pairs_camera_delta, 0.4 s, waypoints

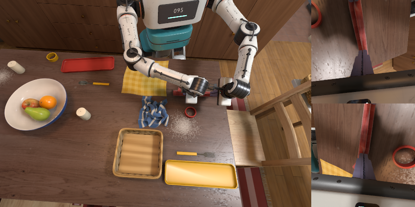R 171 -62 822, 1 2 100, -6 100 -2, 2. L 325 -54 818, 1 0 100, 6 -100 0, 2. Base. Camera 754, 2 -43 -90

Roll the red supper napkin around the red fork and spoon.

R: position x=-1 y=+9 z=-3 rotation rx=-5.0 ry=-0.1 rz=-0.1 grip=+12 | L: position x=+0 y=+0 z=+0 grip=+1
